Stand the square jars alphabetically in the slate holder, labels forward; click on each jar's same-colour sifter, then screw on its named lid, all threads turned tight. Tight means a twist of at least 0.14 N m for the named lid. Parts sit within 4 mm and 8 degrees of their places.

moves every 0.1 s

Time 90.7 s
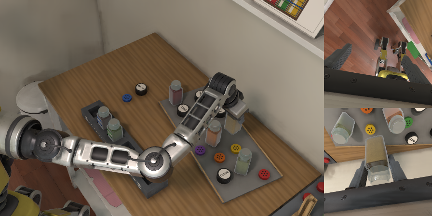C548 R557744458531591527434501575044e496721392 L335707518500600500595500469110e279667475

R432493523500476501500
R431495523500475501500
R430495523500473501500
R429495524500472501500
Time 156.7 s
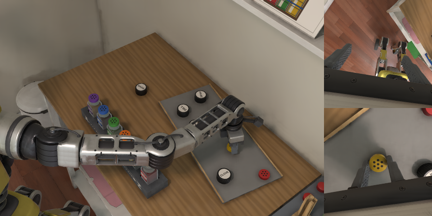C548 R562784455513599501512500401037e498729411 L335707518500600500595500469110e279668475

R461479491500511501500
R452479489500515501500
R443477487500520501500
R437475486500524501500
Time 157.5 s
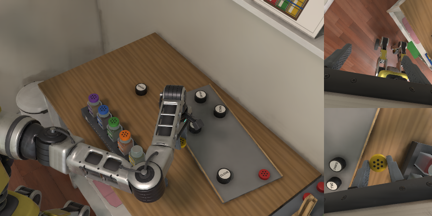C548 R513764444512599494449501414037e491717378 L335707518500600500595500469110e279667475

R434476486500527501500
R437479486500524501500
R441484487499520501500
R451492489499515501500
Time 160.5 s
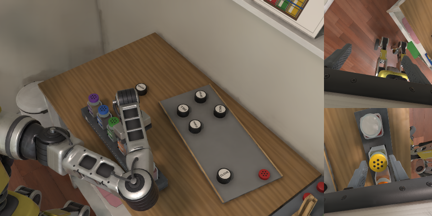C548 R480763436508599490421501439048e486714371 L335707518500600500595500469110e279668475

hold
R501496500
R504487500
R513480500500498500500
R530479498499495499500e499496501
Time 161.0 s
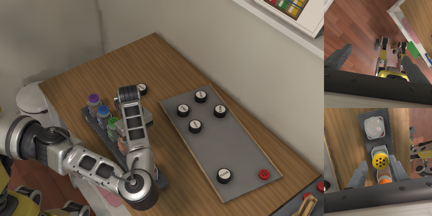C548 R482758436508599491421501438048e486715371 L335707518500600500595500469110e279668475

R546484496497492498500e496485498
R557495495496489497500e495479498
R562504495496486496500e497484500
R565510494497484495500e501494504
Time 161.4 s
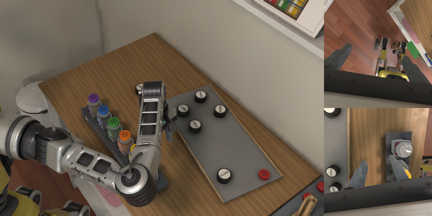C548 R504755435513598488432500427048e485708371 L335707518500600500595500469110e279668475

R565514494496483495506
R564516495496482494500
R564516495497481493500
R564516495497480492500
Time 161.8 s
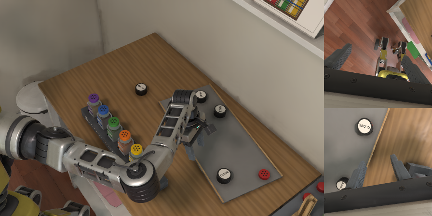C548 R532761432524596487453500412054e488709374 L335707518500600500595500469110e279668475

R564515496497481492500
R564516496498481493500
R565516496498482493500
R564516496499484493500
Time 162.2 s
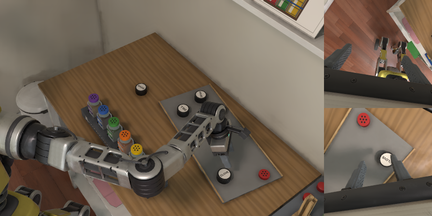C548 R559768430535593492478500402054e492714381 L335707518500600500595500469110e279668475

R562516498500485494500
R557515498500488494500
R547516498500491495500
R535515499500494496500
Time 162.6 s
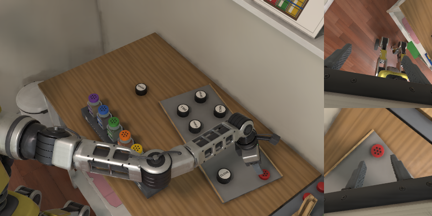C548 R580773429542591498494500400054e497724393 L335707518500600500595500469110e279668475

R522512500499496498500
R510506501
R503502501500500499500
hold
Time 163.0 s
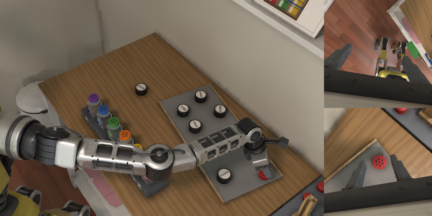C548 R588778429543590500499500400054e498729401 L335707518500600500595500469110e279668475

hold
R500509501
R500518501
R501523501
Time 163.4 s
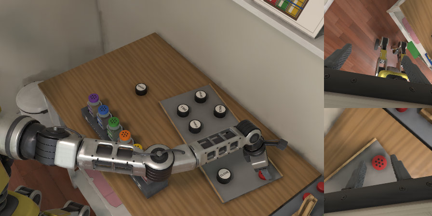C548 R588781429544590500499500400054e498730401 L335707518500600500595500469110e279668475

R501521500
R500514501
R499506500500500500460
R500502500500500500460
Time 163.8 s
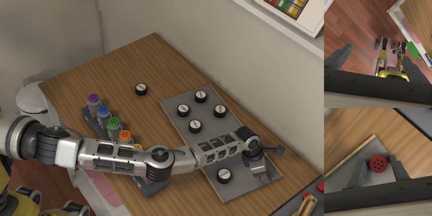C548 R588788429544590500499500400037e498732402 L335707518500600500595500469110e279668475

R500500500500500500464
R500500501
hold
hold
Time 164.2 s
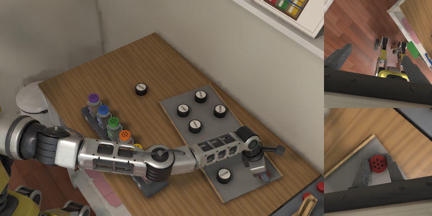C548 R588788429544590500499500400037e498732402 L335707518500600500595500469110e279668475

R494490500
R486480499500502499500
R473475497500506500500
R462477497500508501500
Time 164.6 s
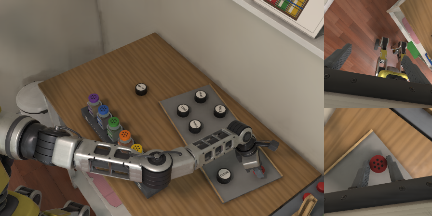C548 R580780428545589497493500400037e496724393 L335707518500600500595500469110e279668475

R452479497500512501500e487465465
R443480495500516501500e484468467
R438481495501519501500e483471472
R437483494500521501500e484477477
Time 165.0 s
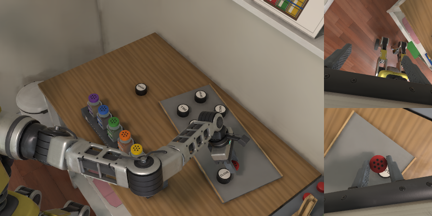C548 R556771426543590487470501405037e490710379 L335707518500600500595500469110e279668475

R436483495500523501500
R436482495500524501500
R436482495500524501500
R436483495500524501500
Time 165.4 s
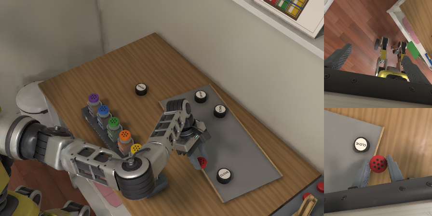C548 R529764424536590474440501420037e485703372 L335707518500600500595500469110e279668475

R436483495500523501500
R436483496500521501500
R439485496500518501500e493487498
R445488496500515500500e490476502
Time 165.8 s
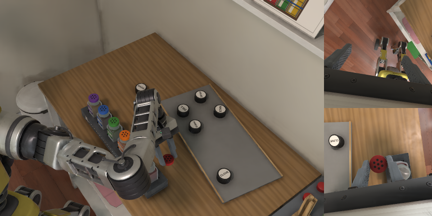C548 R503757422527590465420501440037e481698370 L335707518500600500595500469110e279668475

R455493497500511500500e489473505
R466498499500507501500e493482505
R480501500500504501500
hold
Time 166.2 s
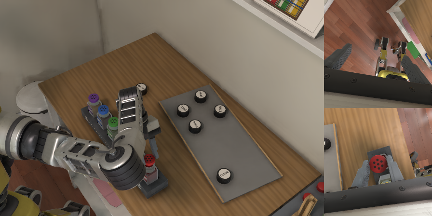C548 R490756421524589462415501448037e478691372 L335707518500600500595500469110e279668475

hold
hold
hold
R500506501501500501500
R499511501
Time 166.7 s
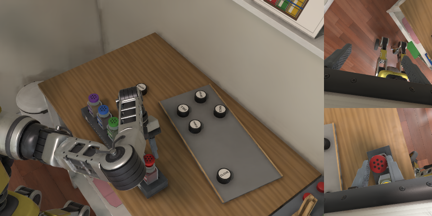C548 R490757421523590463415500448037e479691372 L335707518500600500595500469110e279668475

R500512501
R500512501
R500512501
R499513501
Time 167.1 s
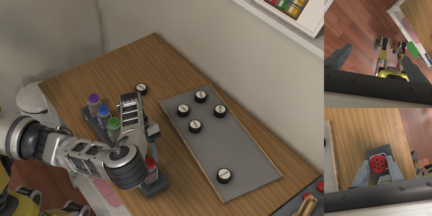C548 R490762421523590463415500448037e480692373 L335707518500600500595500469110e279668475

R499509501
hold
R500506501
R500503501
